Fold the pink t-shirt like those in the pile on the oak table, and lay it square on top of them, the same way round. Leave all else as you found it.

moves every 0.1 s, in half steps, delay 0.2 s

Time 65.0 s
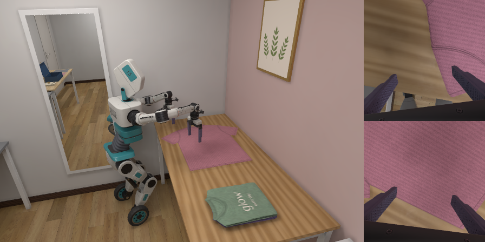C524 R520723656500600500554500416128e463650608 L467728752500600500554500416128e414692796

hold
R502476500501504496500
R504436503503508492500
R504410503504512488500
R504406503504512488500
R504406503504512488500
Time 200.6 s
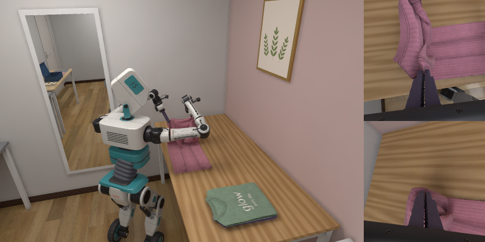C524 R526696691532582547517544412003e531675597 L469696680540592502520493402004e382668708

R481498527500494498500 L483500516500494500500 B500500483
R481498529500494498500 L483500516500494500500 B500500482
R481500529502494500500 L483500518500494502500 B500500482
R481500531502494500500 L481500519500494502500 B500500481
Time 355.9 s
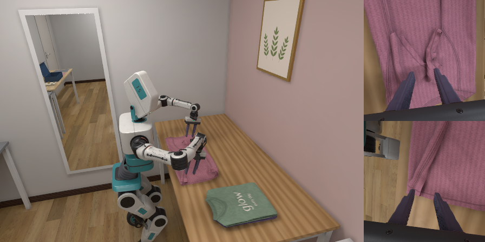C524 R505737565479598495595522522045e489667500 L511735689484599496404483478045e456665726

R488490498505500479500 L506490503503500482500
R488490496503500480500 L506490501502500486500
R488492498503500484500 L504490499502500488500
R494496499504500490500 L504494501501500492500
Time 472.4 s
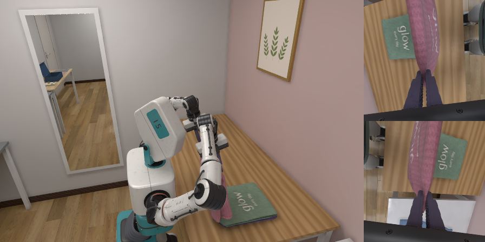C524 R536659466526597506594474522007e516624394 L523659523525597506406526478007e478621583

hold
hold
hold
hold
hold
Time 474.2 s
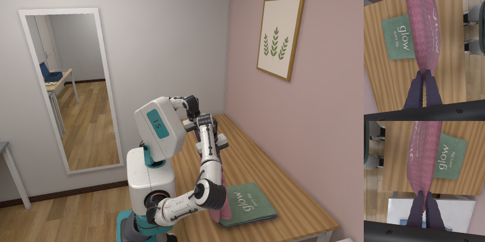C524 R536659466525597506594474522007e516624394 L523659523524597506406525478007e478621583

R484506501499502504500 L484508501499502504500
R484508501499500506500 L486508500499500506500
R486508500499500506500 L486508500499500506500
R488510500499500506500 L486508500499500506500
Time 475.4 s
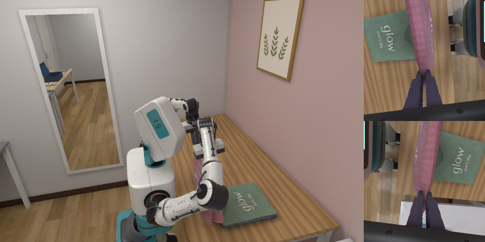C524 R528666467511599503597488522007e518626395 L515666524511599503403511478007e479625587

R504518501499500504500 L504518501499502504500
R510520502 L510520502
R518520503500500502500e506504501 L515520504e503506505
R524520504 L523522506500500502500e506506503
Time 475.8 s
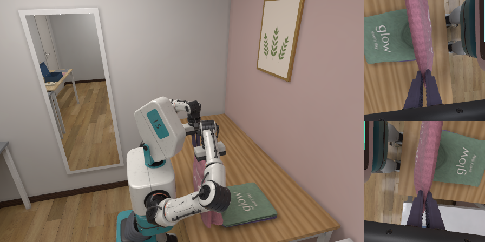C524 R529670467508600502597491522007e520628395 L516670524508600502403508478007e481627588

R525520506500502502500 L525520506
R525520506 L527520506
R527518506 L527518506
R527516506 L527516506
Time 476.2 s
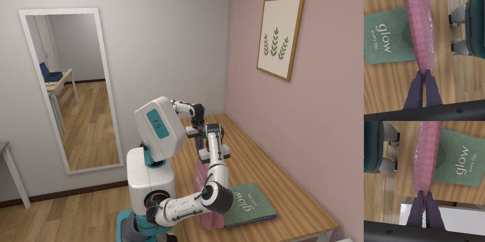C524 R534674468507600502597493522007e522629396 L521674525507600502403507478007e483629588

R529514507500500498500 L529512507500500498500
R531512507 L531512507
R533510507501500496500 L533510507501500496500
R533510507 L534510505
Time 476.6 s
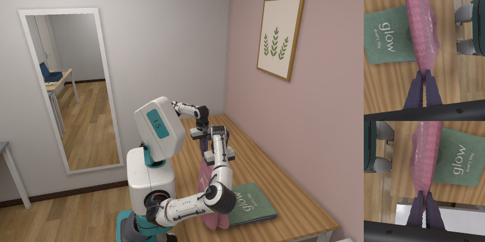C524 R541677470508600502597492522007e525631397 L528677527508600502403508478007e486631588

R533510507e505502507 L532512505
R533512507500500498500 L531514507500500498500
R531514507501500496500 L531514509501500496500
R527516506 L529514507e504504499
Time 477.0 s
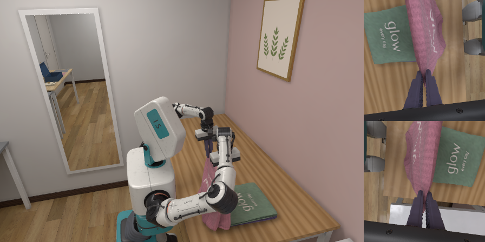C524 R548680471509600502597491522007e527632399 L535680528509600502403510478007e489633587

R528516504 L530514505
R528514504502502498500 L528516504500500498500
R527516506503502496500 L527518506501500496500
R525516506 L525516506
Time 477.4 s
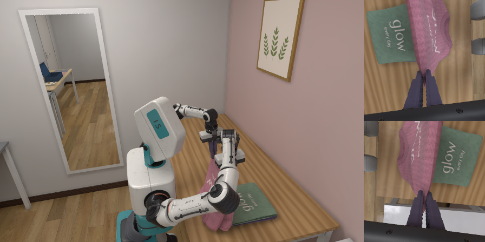C524 R554683472511599503597489522007e529634400 L541683530511599503403511478007e491634587

R524516504500500498500 L524516504
R524516504500500498500 L522516503500500498500
R522514503 L521516505
R519514505500500498500 L519514505500502498500
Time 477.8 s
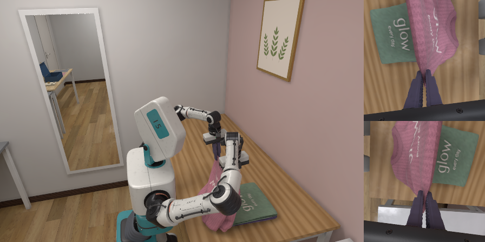C524 R560687474512599503597487521007e531637401 L547687531512599503403513478007e493637586

R517514505 L518512503
R510508502 L510508502500500498500
hold
hold
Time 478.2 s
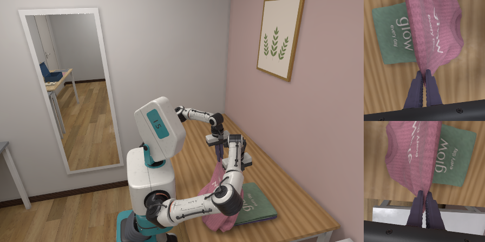C524 R563690474513599503597486522007e532638402 L550690532513599503403514478007e494638586

L500498500
hold
hold
hold
L498498500
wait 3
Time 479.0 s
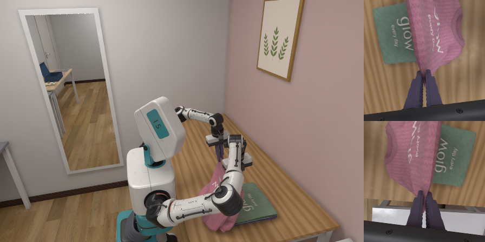C524 R563690474513599503597486522007e532638402 L550689532514599503403514478007e494638586

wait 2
R506504501 L508506501
R514510504e501498504 L516512503
R519516505 L520516503
R519516505500500498500 L519516505
R522518503 L521516505500500498500
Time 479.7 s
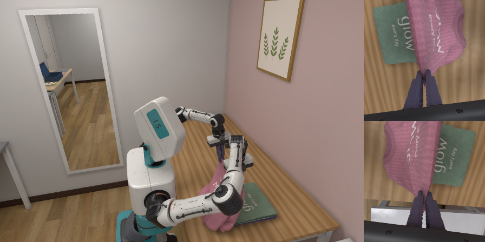C524 R565692475513599503597486522007e532638403 L553692532514599503403514478007e495639586

R524518504500500498500 L524518504
R525518506 L526520504e507504493
R525520506500500498500 L525522506500500498500
R527522506 L527522506
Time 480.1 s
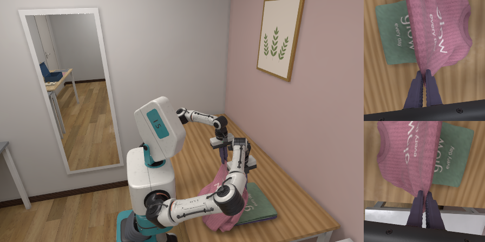C524 R570696476514599503596485522007e534640404 L558696533514599503404515478007e497641585

R529524507 L529524507
R529526507500500498500 L530526505500502498500
R530526505 L530526505
R530528505501502496500 L529528507500500498500
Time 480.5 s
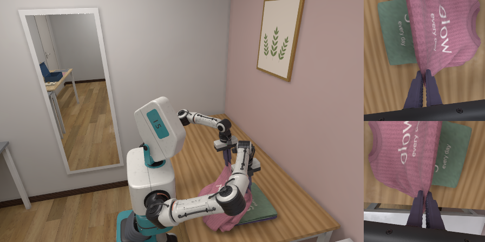C524 R577701477515599503596484522007e537643407 L564701535515599503404516478007e500644584

R531528507 L531528507
R531528507500500498500e508510513 L532530505500500498500
R531528507e508510513 L531528507
R530528505e508512511 L531528507
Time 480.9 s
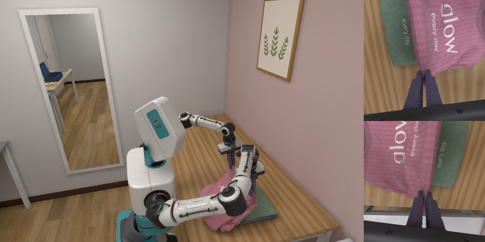C524 R583707479517599503596483522007e539646409 L571707536516599504404516478007e503648582

R529530507 L532528505
R529528507500500498500 L529530507500500498500
R530530505 L527530506
R528528504500502498500 L528530504500502498500
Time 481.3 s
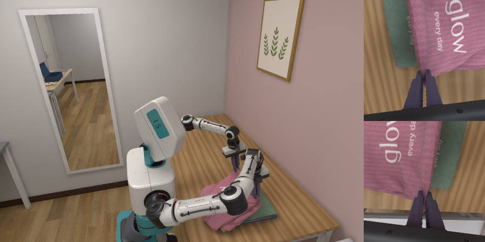C524 R590714480517599503596483522007e541650413 L577714537517599504404517478007e506652580

R526528504500502498500 L528528504
R525526506 L526526504500500498500
R523526506502500498500 L524524504e508508489
R522524503 L523524506500500498500
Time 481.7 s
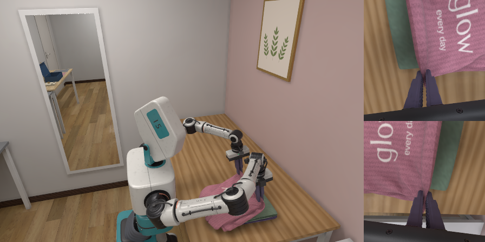C524 R596720481518598503596482521007e543653416 L583720538517598504404518479007e509656578

R520524503 L522522503
R519522505500502498500 L520522503
R518520503 L517522505500500498500
R516518503 L516518503
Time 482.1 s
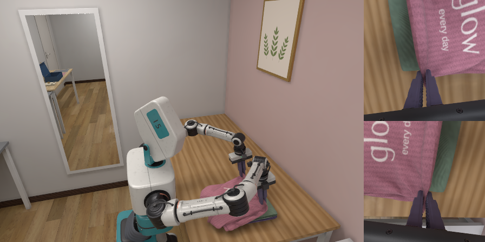C524 R600725482518598504596481521007e544657418 L588725539518598504404518479007e511658575

R514514502 L514514502500502498500
R508510501 L508510501
hold
hold
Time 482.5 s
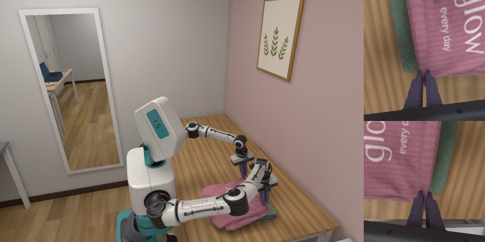C524 R603728483519598504596481521007e545659420 L591729540519598504404519479007e512661574

R500498500
hold
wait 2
R508508501500500502500 L508508501500500502500
R514516502499500504500 L516516503499500504500
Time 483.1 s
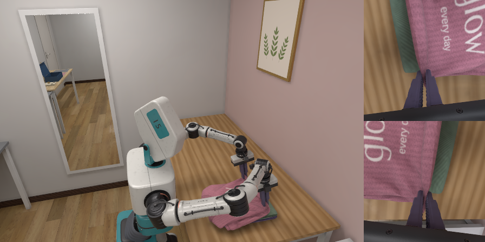C524 R603728483519598504596481521007e545659420 L591729540519598504404519479007e512661574

R517522505499500504500 L520520503499500506500
R517522505499502504500 L520520503
R518520503497502504500 L520520503500502502500
R518520503 L517520505499502504500
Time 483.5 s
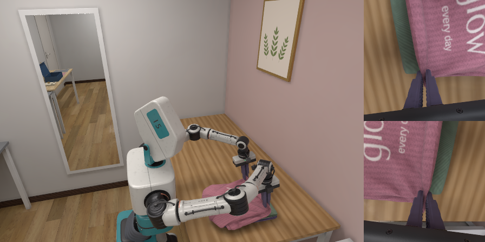C524 R606732483516599504596484521007e546663425 L594732540515599503403516479007e515664569

R518520503500500502500 L518520503499500504500
R518518503499500504500 L518520503499500504500
R517520505499502504500 L519518505
R515518504499502504500 L517518505500500502500
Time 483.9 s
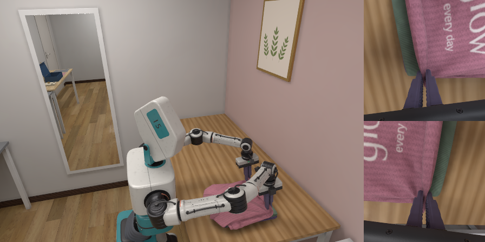C524 R610736484513599503597487521007e547667431 L598736541512599502403512479007e518669561

R510512502 L512512502
hold
hold
hold
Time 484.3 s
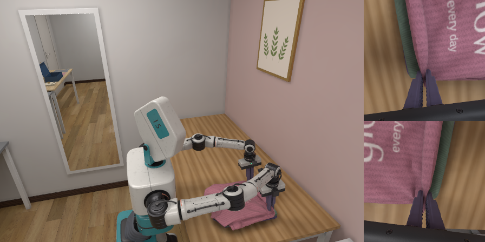C524 R612739484510599502597489520007e547669436 L600739542510599502403511479008e520672555

hold
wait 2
R502502498
hold
R502502500
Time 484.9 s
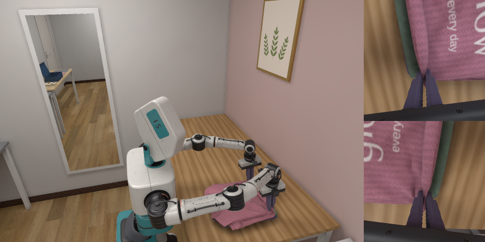C524 R612739484511599502597489520007e547669435 L600739542511599502403511479008e520672555

hold
hold
R504500503500500498510 L504502503500500498503
R507498505501500496513 L507500505501502496513
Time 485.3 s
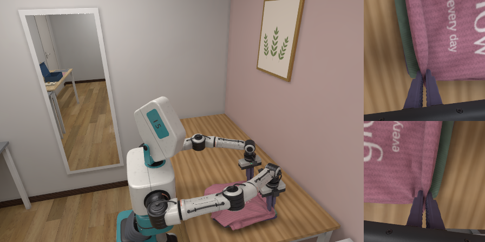C524 R612739484511599502597489520007e547669436 L600739542511599502403511479008e520672555

R509498508501500494500 L509500508503502494500
R507498507501500494510 L511500506503500494521
R508498503501500492500e500486490 L511500506501500492500
R510496504502500490508 L510498504502500490508
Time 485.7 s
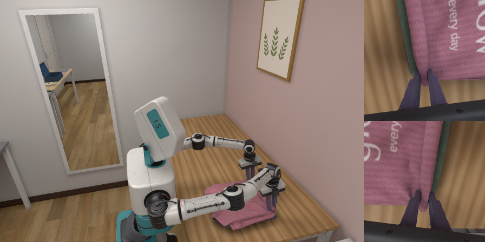C524 R614739486514599503597485520028e547669435 L602739543514599503403514480029e519672557

R512494504501500492500 L510494504502500490500
R510496502501500492500 L510494500501500492500
R506498501
hold
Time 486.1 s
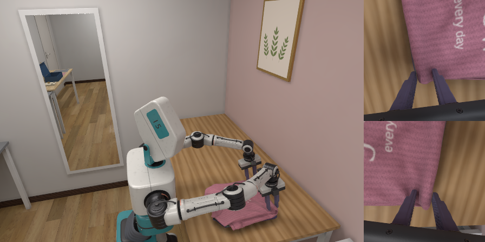C524 R616738486521598504596479520036e547667433 L604738544521598505404521480037e518670562

hold
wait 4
L502500500
R502496500 L504496501500500498500
R506492501500500498503 L504492501500500498503
